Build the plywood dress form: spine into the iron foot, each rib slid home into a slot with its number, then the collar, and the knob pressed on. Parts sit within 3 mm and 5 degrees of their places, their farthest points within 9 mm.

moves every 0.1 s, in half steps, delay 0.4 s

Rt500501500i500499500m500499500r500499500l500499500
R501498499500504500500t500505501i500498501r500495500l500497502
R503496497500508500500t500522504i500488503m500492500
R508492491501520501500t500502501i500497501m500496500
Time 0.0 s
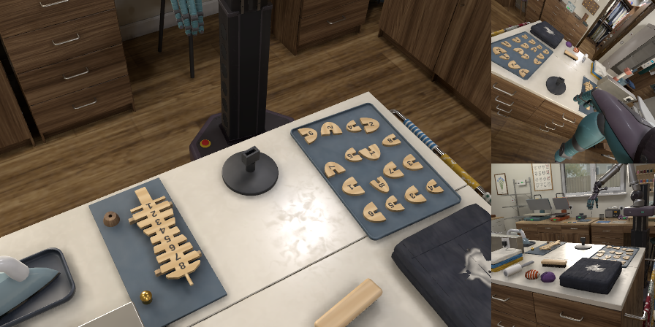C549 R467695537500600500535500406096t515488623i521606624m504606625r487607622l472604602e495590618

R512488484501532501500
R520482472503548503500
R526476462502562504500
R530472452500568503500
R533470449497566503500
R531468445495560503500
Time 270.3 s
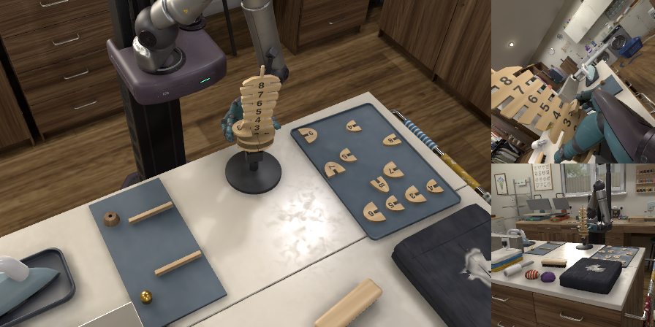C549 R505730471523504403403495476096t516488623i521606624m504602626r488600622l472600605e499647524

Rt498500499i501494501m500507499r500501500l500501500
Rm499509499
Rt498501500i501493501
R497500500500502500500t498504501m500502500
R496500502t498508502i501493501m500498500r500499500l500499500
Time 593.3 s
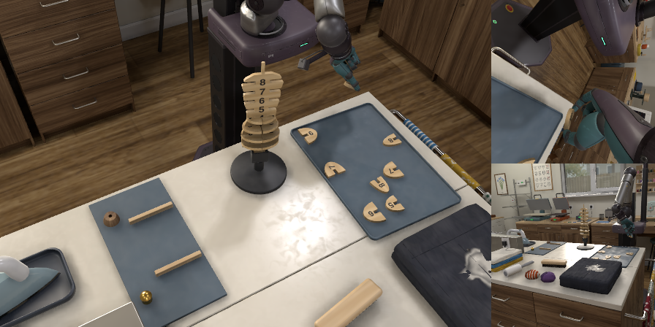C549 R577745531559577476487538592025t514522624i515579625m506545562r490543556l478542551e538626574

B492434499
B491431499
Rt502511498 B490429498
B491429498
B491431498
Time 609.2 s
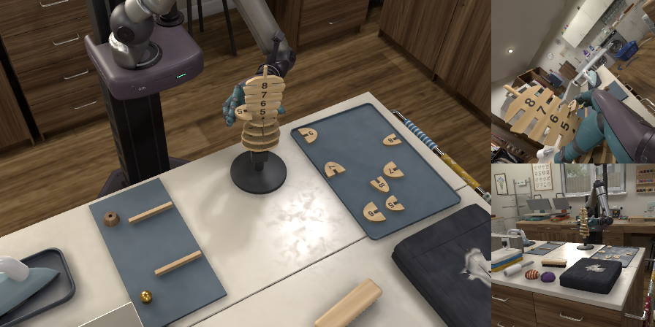C549 R506716471519502402402496481096t515485622i521606624m504608625r488609621l473603603e482644539

R497498500m500499500r500493501
Rt500507502i500494502r500496500l500496502
R497498503499502501500t500505501
R499498501t500506502i500494502m500499500
Rt500510503i500492503m500496502r500497500l499501500
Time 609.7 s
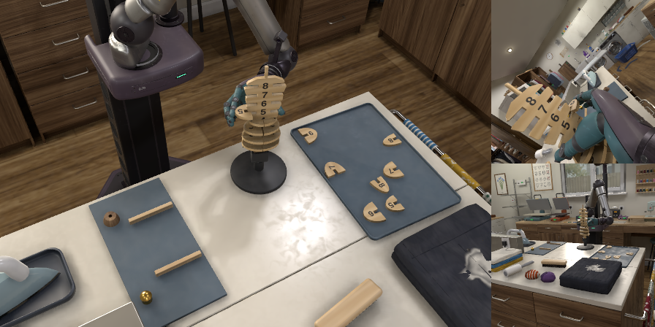C549 R507716471517503402402495482096t515489623i521607624m504607625r488606622l472605602e482644539

Rt500511503i500491503
Rt500513503i500490503m500496501r500497500
R500498500t500514503i500489503
Rt500515503m500498500
Rt501516503i500488503
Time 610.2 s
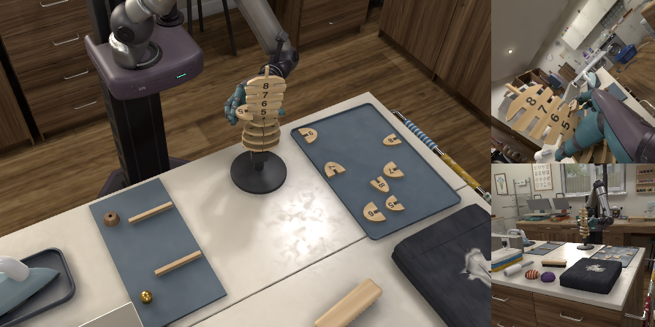C549 R507716471516503401402494483096t515490624i521605624m504605625r488600622l472598606e482645539

Rt501516503i500487503m500499500
Rt501516503i500485504m500499500
Rt501517503m500498500
Rt501519503i499484503l500499500
Rt501521503i499483503m500498500r500499500
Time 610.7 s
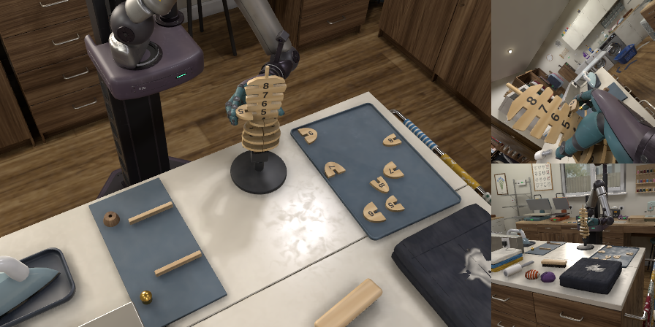C549 R508716471516503401402494484096t515492624i521606624m504601626r488598622l472599605e482645539

Rt501523503i499483503m500497500r500498500l500499501
Rt500499500i501498501m500502500r500503500l500503499
hold
Rt500498499
hold
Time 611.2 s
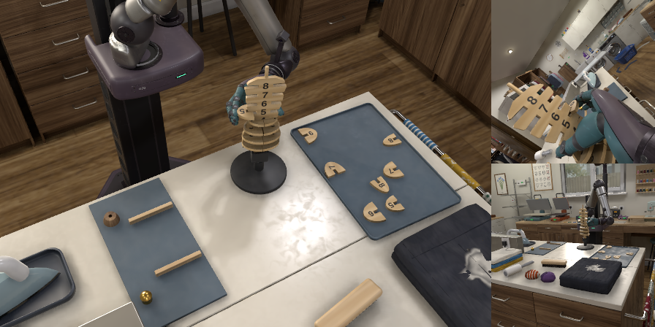C549 R508716471516503401402494484091t515494625i520602625m504599626r488598622l472598605e482645539

R497500500i500497500
hold
Ri500497500
Rt500502501
R496498502500502500500t500504501i500497501m500501500r500498500l500498501
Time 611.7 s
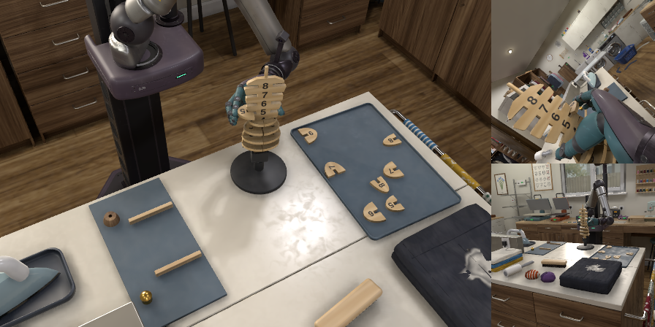C549 R507716471516503401402494484095t515491624i521602625m504601626r488601622l472601604e482645539

Rm500498500r500499500l500499501
R496498502t500505501
R497500503i500496501
R499500504t500505501
Rt500506502i500497501r500495500l500498501
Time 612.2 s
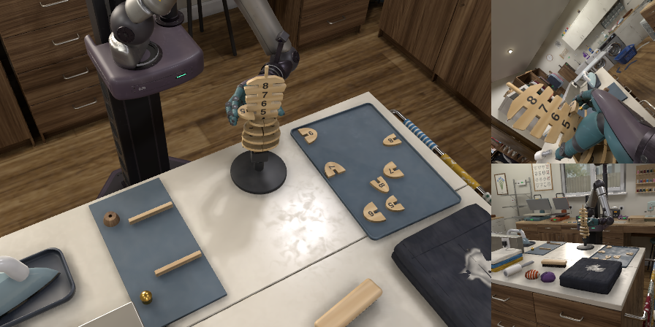C549 R507716471516503401402494484095t515492624i521601625m504601626r488600622l472600605e482645539

Rt500517503i499492502m500497500
R499498501t500529502i499484502m500494500
Rt501538501i499478503m500491500
Ri499476503m500494500
Rt500527499i500477502m500496500r500498500l500498501
Rt499493498i501497500m500506500r500502500l500502499
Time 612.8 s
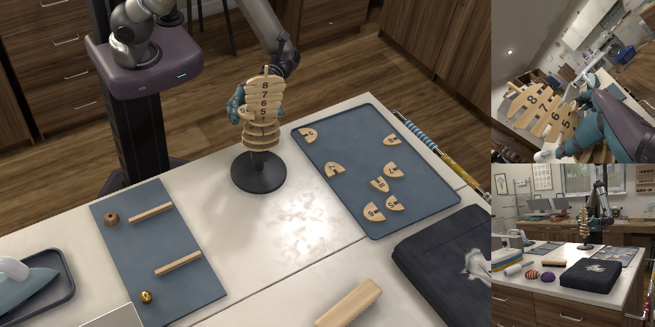C549 R508716471515503401401494485093t515493624i522601625m504599626r488597622l472597606e483645539

R497498500t498491497
Rt499497499i500502499m500497499r500495500l500496502
Rt500510501i500496501m500496499r500499500l500499500
Rt501523502i499489502m500494500l500501499
Rt500499499i500498500m500504500
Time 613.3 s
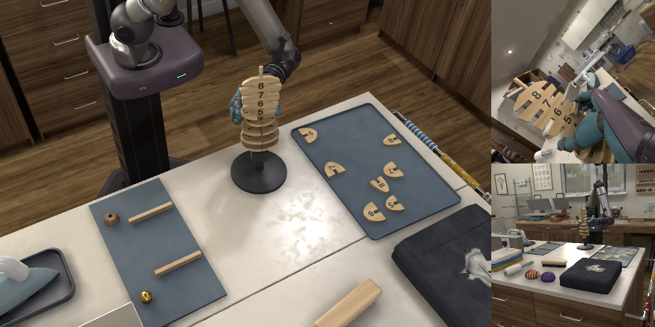C549 R508716471515503401401494484076t516502626i521596626m504591626r488595622l472595607e483645539

Rt500496499i500497499
Rt500495499
Rt500497499
Rt500499500i500498500
Rt500501500
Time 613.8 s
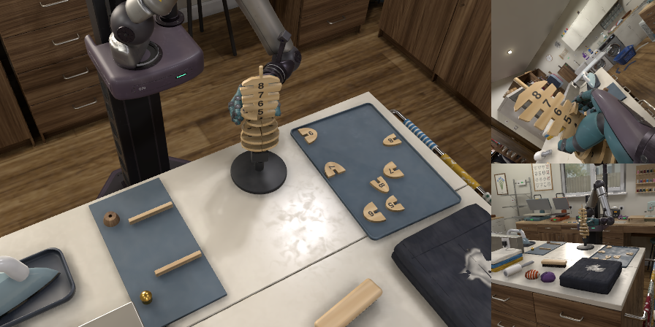C549 R508716472515503401401494485076t515503625i521597626m504590625r488595622l473592608e483645539

hold
Ri500498501
R500498503
R504498504499496499500
R504498504499494499500t500504500i500496500m500499500r500493500l499498501
Rt500511501i500493501m500497500
R500500503t500518501i499490501m500495500
R503500503499498501500t500501500i499497500m500499500r500503500l500504499
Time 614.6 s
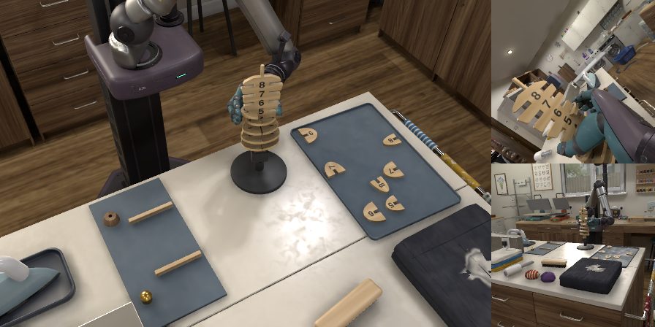C549 R508716471515503401401494485081t515499624i521595625m504594625r488595622l473592608e483645539

Rt500499500
Rt500503500i500496501m500499500r500498500l500498500
Rt501519500i500490501m500494500
R499498501t501534497i499482501m500490499
Rt502542493i499475500m500490499
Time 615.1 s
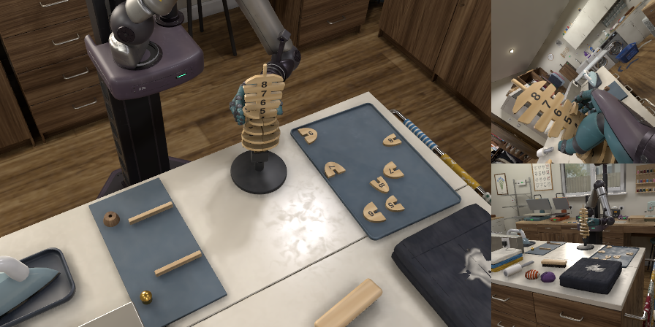C549 R509716472518502402402494482076t515502625i521596625m504591625r488589622l472591609e483645539

Rt502535496i499478501m500495500
Rt500497500i500495500m500504501r500502500l499503499
Rt500506499i501498500m500497500r500499500l498499500
Rt501524497i500491500m500492499r500497500
Rt502541491i500482500m500487498r500495500
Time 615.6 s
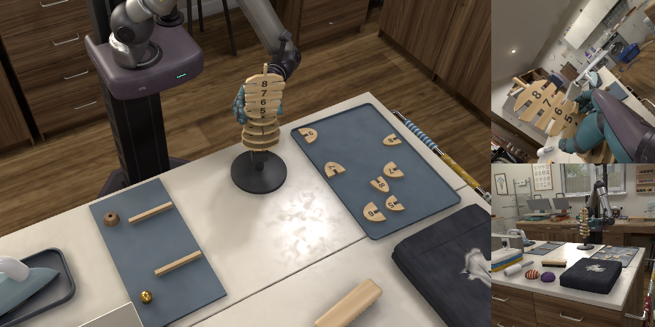C549 R510716472518502402402493482068t515507625i521593625m504586625r488588622l473588609e483646539

Rt503545489i500478499m501486498r500494500l497502499
Rt503545488i500476498m501484497l497501499
Rt503544488l497501499
Rr500494500l497501499
Ri500477499l497502499
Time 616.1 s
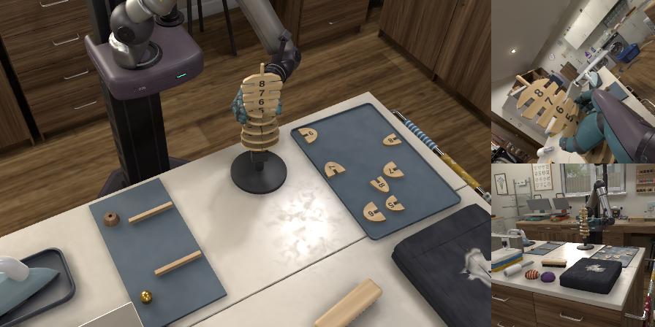C549 R510716472518502402402493482065t515509624i521591625m503588625r488587622l475585610e483646539

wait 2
Rt501523497i500488500m500492499r500497500l499498500
Rt500499500i500499500m500499500r500499500l500500501
R496498507t500498500i500502500m500502500r500502500l500503499
R495498514t500497500i500504500m500504500r500505500l499506498
R492498533t500487499i500510500m500510500r500511500l498509497
R487498547t500477497i500520495m500522498r500518499l498517493
R485498556t500483498i500514496m501515499r500511499l499513495
R483498558501500501500t500493499i500504499m501506500r500507500l499507497
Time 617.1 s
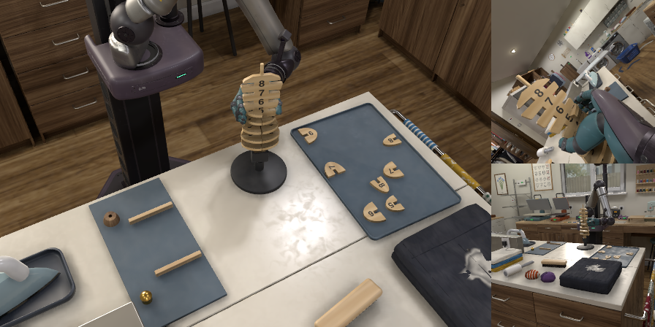C549 R510716472518502402402493482068t516507625i521591625m503588625r488588622l476584610e483646539

R481498548502500504500t500501500i500496502l498504498
R482498535503500505500
hold
hold
hold
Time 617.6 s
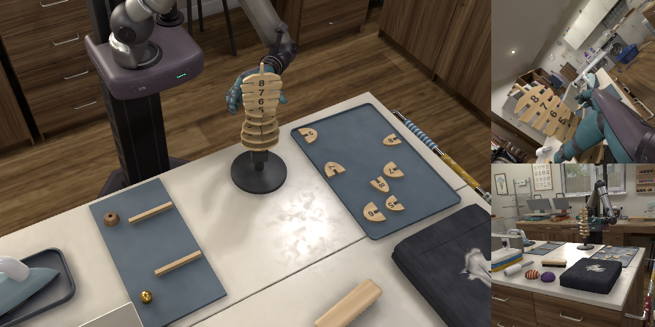C549 R508716481518502402402493481096t515486622i521609623m504607625r488606621l473601604e482644542

R496500502
hold
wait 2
B500501500
B500504500
B501511500
